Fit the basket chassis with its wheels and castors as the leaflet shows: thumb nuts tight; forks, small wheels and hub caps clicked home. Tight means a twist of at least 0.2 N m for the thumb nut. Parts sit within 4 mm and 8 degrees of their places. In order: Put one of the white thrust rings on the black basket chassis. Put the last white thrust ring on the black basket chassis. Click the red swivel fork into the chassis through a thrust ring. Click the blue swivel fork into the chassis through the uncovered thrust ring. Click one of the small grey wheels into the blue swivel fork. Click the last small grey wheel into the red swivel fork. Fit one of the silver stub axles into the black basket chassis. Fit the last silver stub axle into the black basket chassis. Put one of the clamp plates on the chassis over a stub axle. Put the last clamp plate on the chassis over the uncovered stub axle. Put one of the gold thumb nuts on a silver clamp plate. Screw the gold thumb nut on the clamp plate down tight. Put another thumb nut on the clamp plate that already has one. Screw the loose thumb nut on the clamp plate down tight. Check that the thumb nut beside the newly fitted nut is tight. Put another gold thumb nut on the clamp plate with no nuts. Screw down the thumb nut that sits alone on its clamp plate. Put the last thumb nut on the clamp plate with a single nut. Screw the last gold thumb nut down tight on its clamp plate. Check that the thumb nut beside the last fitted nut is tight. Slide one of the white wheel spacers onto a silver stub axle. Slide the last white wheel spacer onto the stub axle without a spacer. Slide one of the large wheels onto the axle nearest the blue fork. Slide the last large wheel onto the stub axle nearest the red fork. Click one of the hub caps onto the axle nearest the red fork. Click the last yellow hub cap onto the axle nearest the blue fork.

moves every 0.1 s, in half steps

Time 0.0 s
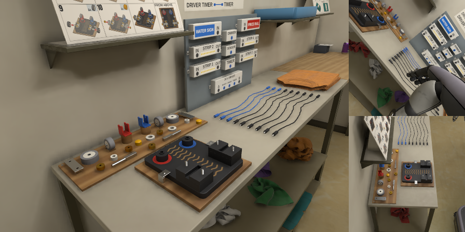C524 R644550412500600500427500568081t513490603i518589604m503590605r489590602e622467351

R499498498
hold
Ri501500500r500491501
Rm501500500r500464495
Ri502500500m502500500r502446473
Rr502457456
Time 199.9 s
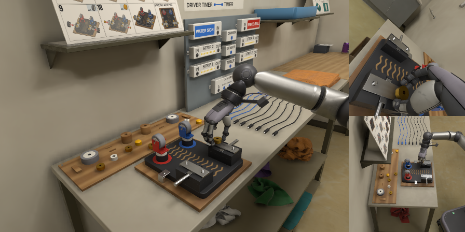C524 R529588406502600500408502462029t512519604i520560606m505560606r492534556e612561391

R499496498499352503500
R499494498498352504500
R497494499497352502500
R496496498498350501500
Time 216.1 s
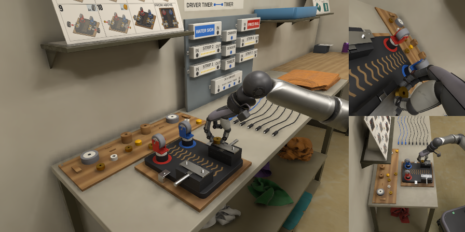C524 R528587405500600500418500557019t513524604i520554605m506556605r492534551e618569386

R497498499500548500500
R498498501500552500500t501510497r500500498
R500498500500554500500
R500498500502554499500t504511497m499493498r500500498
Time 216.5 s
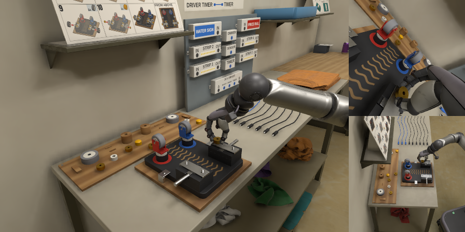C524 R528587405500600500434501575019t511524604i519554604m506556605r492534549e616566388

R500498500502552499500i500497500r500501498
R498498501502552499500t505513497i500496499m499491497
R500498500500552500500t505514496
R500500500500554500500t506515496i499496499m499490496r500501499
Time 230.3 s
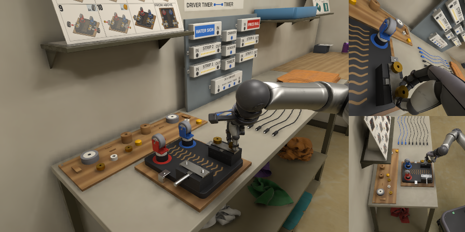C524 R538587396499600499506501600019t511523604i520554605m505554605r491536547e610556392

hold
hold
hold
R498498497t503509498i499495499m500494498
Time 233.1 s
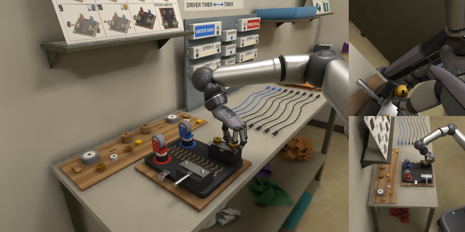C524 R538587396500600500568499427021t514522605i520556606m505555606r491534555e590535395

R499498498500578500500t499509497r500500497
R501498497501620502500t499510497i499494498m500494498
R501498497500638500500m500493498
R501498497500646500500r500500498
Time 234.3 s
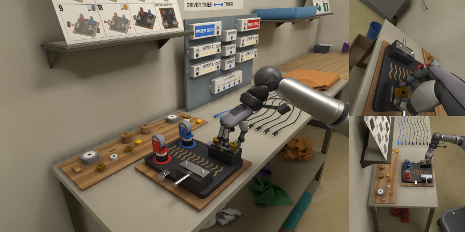C524 R538587396501600500401501488019t512523604i520553606m505554606r491535548e622575381

R499498498501650502500r500501499
R499498498501650502500
R499498498501650502500
R498498497501648502500e467444547
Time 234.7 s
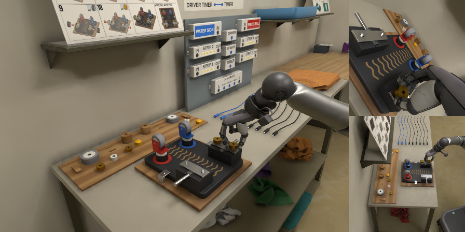C524 R538587397502600499422502563019t512523604i520554606m505554606r491536547e624575379

R498498497503648501500
R498498497503650501500
R498496497504644499500t504513497i499494498m500491497
R499496498506606498500
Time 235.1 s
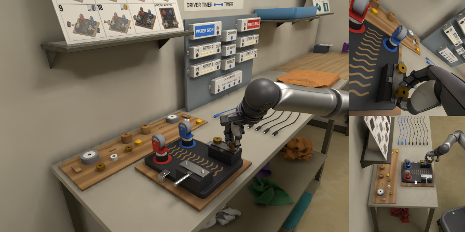C524 R538587396500600498489502599019t512524604i520554606m505555606r491536547e615561390

R499496498506562498500
R501496497503528498500
hold
hold
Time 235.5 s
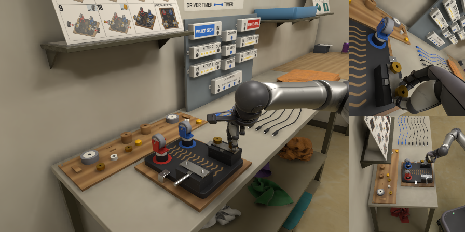C524 R538587396499600500508500600019t513524605i520554606m505555606r491536547e609554393

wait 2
Rt502510497i499495498m500493497
R498498497t501503499i500498499m500498499
Rt500499500i500501500m500501500
Rt500498500i500502500m500502500
Rt500497500i500503500m500503500
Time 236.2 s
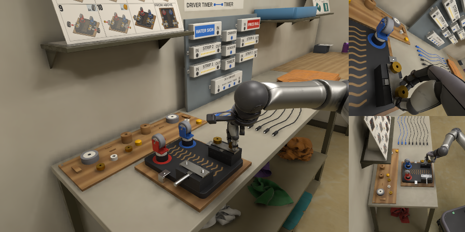C524 R538587396500600500508500600022t512522605i520556606m505557607r491536547e608553393

R499500498t500496500i500504500m500504500
Rm500504499r500499504
Rm500502499r500498505
Rm500500499r501498506
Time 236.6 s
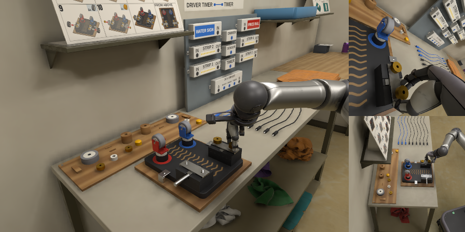C524 R538587396500600500508500600029t512519605i520560606m505561606r491535550e608553393

Rr500499504
R499498498500492500500r500500503
R499500498500456500500r500500502
R499500498500412500500
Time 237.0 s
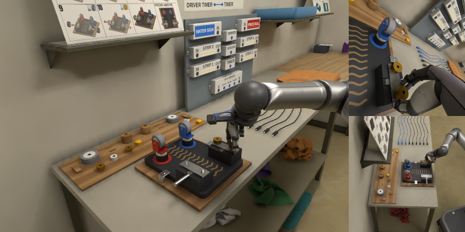C524 R538587396500600500506500600030t512518605i520560606m505561605r491534554e610555392

R501500497500378500500
R502498499500360500500
R502496499503354501500
R500496500504352502500
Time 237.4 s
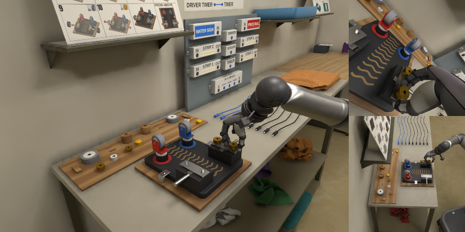C524 R538587396502600498438503579030t512518605i520560606m505561605r492534555e622571383

R500498500502352503500e525548461
R499498503502352503500
R498496501501350504500e483502511
R498496501501350504500
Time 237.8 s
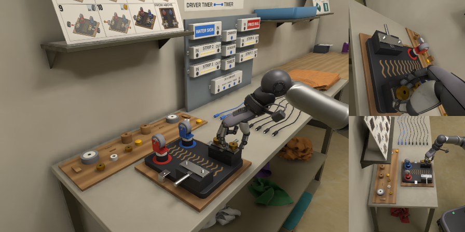C524 R538587396502600499401502511030t512518605i520560606m505561605r492534555e624576379

R497496499499350503500
R497498499499350503500
R497496499499350503500
R497496499498350504500
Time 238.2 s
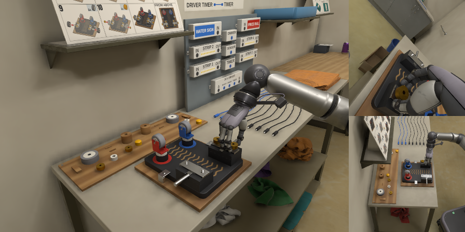C524 R538587396502600500423502436030t512518605i520560606m505561605r492534555e617567387

R499496498497352502500
R499498498498352501500
R499498498498352501500
R499498498498352501500t500505500i500495500m500496500
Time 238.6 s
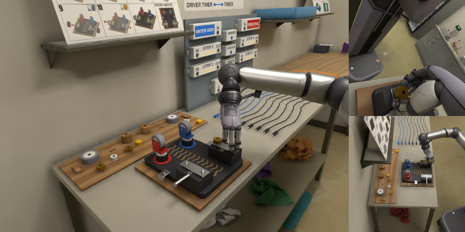C524 R538587396501600501483501401030t512518605i520560606m505561605r492534555e605549394

R499498498498350501500i500494500m500495500
R498498497497358499500t500505500i500494500m500495500
R498498497499396498500i500494500m500495500
R498496497499446498500t500501500i500498500m500499500
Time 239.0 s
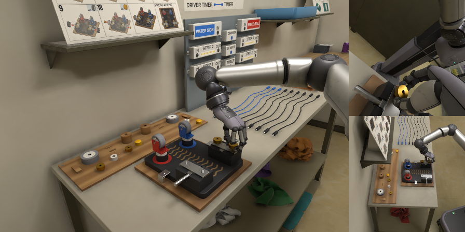C524 R538587396500600500557500418021t513522605i520556606m505556605r492534555e591537396

R499498498500518500500t500506498i499496498m500498499
R500498500501578502500t500510497i499494498m500497498r500500498
R500498500501620502500
R501498497500638500500t501509498i499493498m500496498r500500497
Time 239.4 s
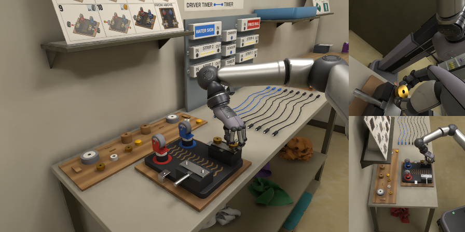C524 R538587397500600501551500414019t512524604i521555606m505555605r492534554e595540395

R501498497500646500500i498493498
R498498497498648501500t503509498i498493498m500495499r500500498
R498498497498650501500t503510497i498493498r500500498
R498498497498650501500t504512497i498492498m500495498r500500498
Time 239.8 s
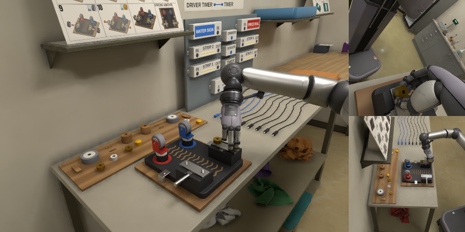C524 R538587396500600501466502406019t511523604i520555605m505554605r492534551e610557392

R499496498498650501500t504513497m500495498r500500498
R499496498498650501500r500501498
R499496498498650501500r500501498
R501496497498650501500
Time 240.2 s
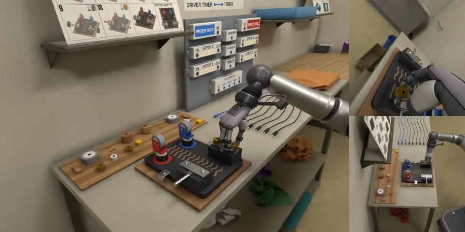C524 R538587397501600501409502459019t512523605i520554606m505554605r492535549e620573383

R501496497499650503500e536536456
R501496497499650503500r500501499
R498496497502650503500
R498496497501650502500e491470523
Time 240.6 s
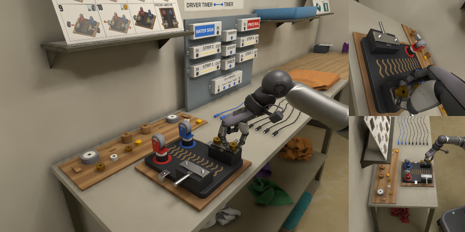C524 R538587397502600499407502538019t512524604i520555606m505555605r492536547e625577378

R498496497501648502500
R498498497501648502500
R498496497503650501500
R498496497504644499500
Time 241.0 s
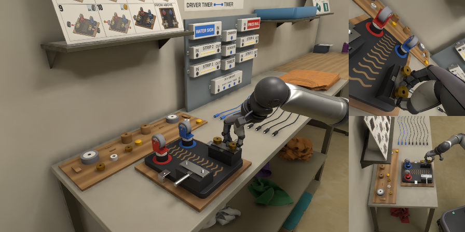C524 R538587396500600497462502592019t511524604i520555606m505555605r492536547e618566386

R498496497506606498500
R499496498506562498500
hold
hold
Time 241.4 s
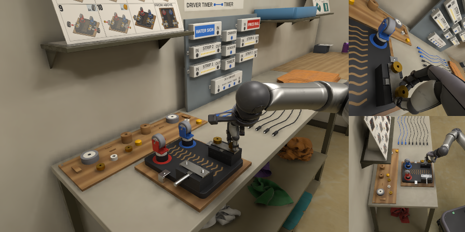C524 R538587396499600500505500600019t511524604i520555606m505555605r492536547e609555393

R499496498501504497500
Rt506513496i499491497m499494498
hold
hold
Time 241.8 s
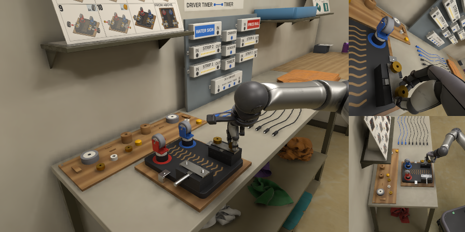C524 R538587396500600500508500600018t512524604i520554606m505555605r492536547e609554393

Rt503510497i499494498m500496498
Rt500503500i499498500m500499500
R498498497t499499500i500501500m500501500
Rt500498500i500502500m500502500
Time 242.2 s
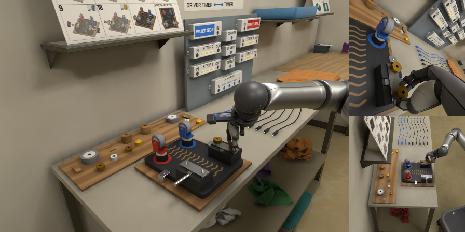C524 R538587396500600500508500600021t512522605i520556606m504556606r492536547e609554393

Rt500497500i500503500m500503500
Rt500496500i500504500m500504500
R499500498m500504500
Ri500503500m501502500r500500501
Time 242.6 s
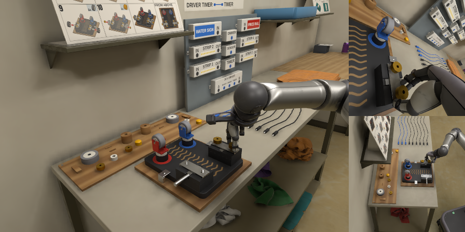C524 R538587396500600500508500600029t512519605i521560606m504560605r492536547e608553393

Rt501499500i500501500r500499504
hold
R499498498500492500500r500499505
R499498498499456498500r500499504
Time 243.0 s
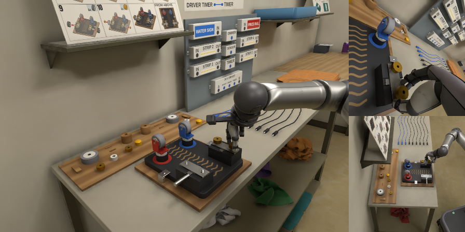C524 R538587396500600500506500600030t512518605i521561606m505560605r492534552e608554393

R499498498497412499500r500499504
R501500497500378500500
R502498499501360502500
R502498499504354502500
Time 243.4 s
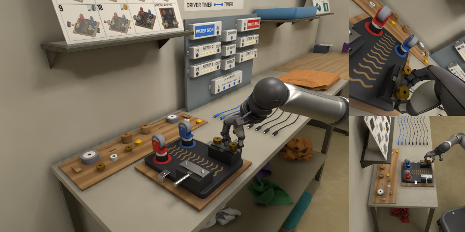C524 R538587396501600498446502584030t512518605i521561606m505560605r492534555e619568386

R500498500504352502500e543574439
R499498503502352503500
R499496503502352503500e501524487
R498496501501350504500
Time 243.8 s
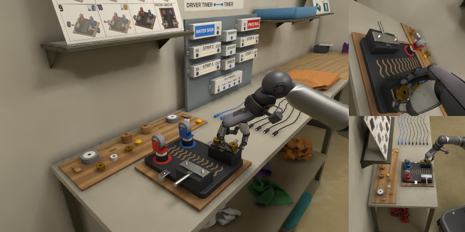C524 R538587396502600499402502521030t512518605i521561606m505560605r492534555e625577378

R497496499501350504500
R497496499499350503500e459456547
R497498499499350503500
R497498499499350503500
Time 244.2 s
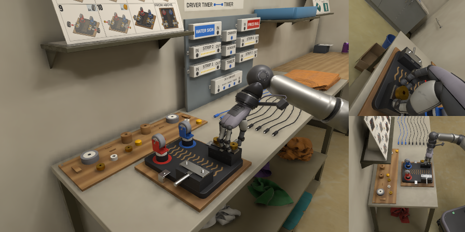C524 R538587396502600500417502444030t512518605i521561606m505560605r492534555e619572384

R499496498499350503500
R499496498498352501500
R499496498498352501500
R499496498498352501500
